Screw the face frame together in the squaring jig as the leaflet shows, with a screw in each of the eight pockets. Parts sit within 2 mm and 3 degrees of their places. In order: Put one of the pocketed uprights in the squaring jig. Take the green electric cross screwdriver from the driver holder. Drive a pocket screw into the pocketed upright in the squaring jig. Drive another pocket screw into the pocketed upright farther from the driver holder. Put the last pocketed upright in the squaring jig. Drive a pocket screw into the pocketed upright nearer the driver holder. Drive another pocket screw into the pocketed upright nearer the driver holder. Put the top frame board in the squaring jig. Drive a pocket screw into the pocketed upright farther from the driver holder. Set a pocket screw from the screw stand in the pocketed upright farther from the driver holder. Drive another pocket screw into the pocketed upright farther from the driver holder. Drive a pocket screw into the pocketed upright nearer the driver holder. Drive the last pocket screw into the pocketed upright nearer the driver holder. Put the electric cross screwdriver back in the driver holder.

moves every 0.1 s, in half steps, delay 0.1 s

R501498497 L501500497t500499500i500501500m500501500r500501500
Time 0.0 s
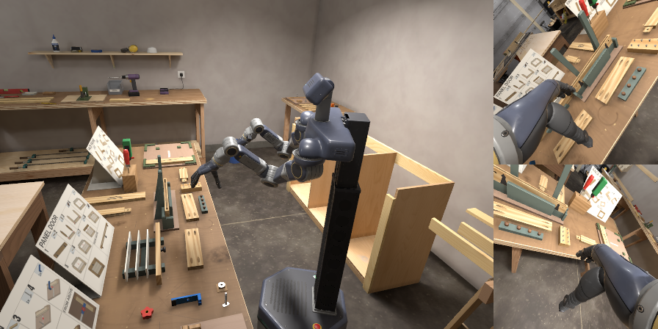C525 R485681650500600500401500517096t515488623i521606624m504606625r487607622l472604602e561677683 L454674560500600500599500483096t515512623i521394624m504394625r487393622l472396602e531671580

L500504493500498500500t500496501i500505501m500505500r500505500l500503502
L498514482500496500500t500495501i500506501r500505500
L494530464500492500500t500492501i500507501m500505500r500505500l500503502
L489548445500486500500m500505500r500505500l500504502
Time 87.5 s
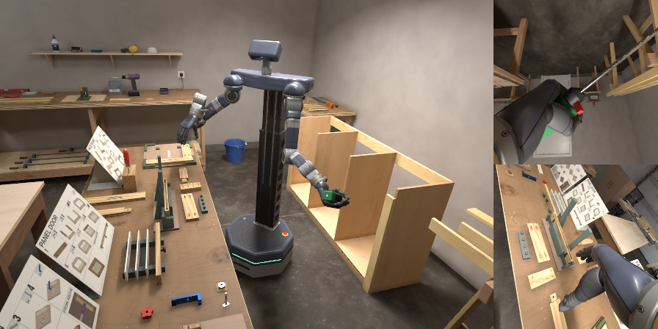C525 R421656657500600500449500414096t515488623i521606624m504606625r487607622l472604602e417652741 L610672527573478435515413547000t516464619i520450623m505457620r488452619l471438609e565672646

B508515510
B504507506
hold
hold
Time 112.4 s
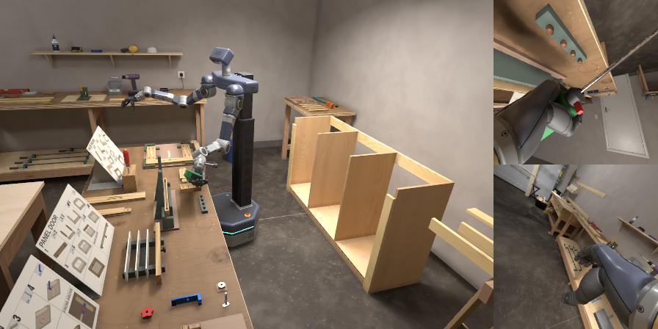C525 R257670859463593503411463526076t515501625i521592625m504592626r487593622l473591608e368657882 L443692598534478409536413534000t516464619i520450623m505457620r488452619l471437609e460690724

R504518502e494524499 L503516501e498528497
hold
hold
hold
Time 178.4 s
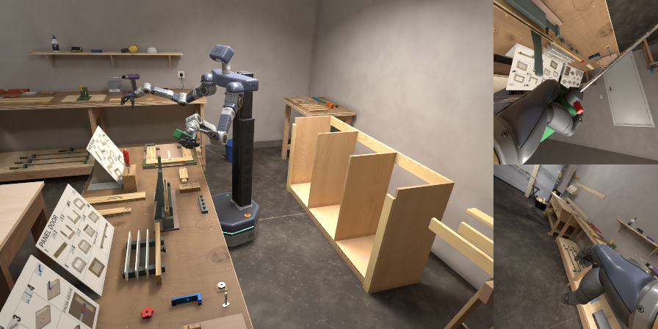C525 R257661859463593503411463526076t515501625i521592625m504592626r487593622l473591608e368650882 L435629586525464410533416543000t517463619i521450623m505457620r489456619l472442609e457666699

R504460502e498460497 L504460502e500460500
R504458502e498460497 L504458502e497458499
R502466503e499462498 L504464502e498460501
R501482502e501472497 L501478502e499472503
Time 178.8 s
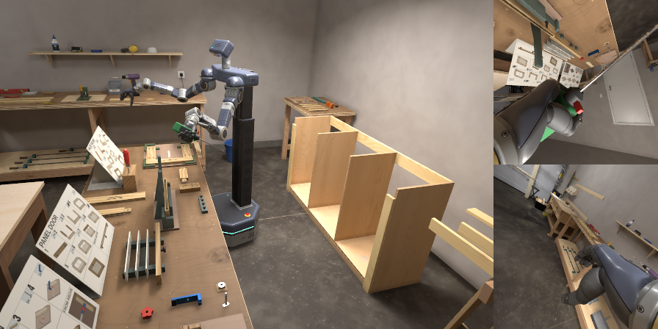C525 R257652859463593503411463526076t515501625i521592625m504592626r487593622l473591608e368641882 L434621586525464410533416543000t517463619i521450623m505457620r489456619l472442609e457657699

hold
L501498502
Lt499477491r500499500l500502500
hold
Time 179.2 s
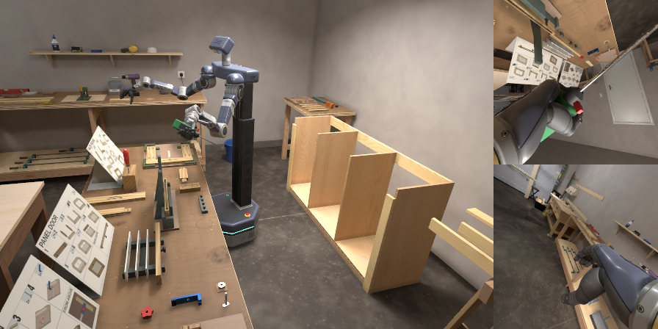C525 R257650859463593503411463526076t515501625i521592625m504592626r487593622l473591608e368638882 L434619586525464410533416543000t517463619i521450623m505457620r489456619l472442609e457654700

hold
B501501501
B503505502
Lr499499501l500503499 B505511504
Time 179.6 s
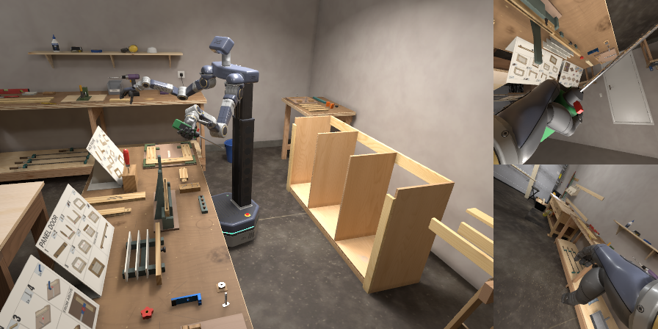C525 R257650858463593503411463526076t515501625i521592625m504592626r487593622l473591608e368638882 L435618586525464410533416543000t517464619i521450623m505457620r489455619l472441609e457654700

B507517506
B510522509
Lr500501500 B512526511
B514531513
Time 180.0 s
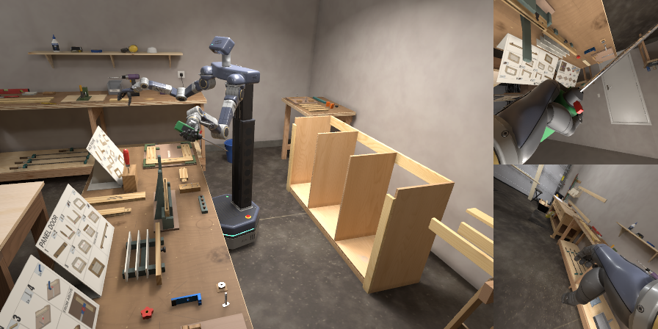C525 R257650845463593502410463524076t515501625i521592625m504592626r487593622l473591608e367638873 L440618577527464411532416544000t517464619i521450623m505457620r488454620l472443609e460654692

B517536515
B519541517
B520545518
R505496497 B522549520
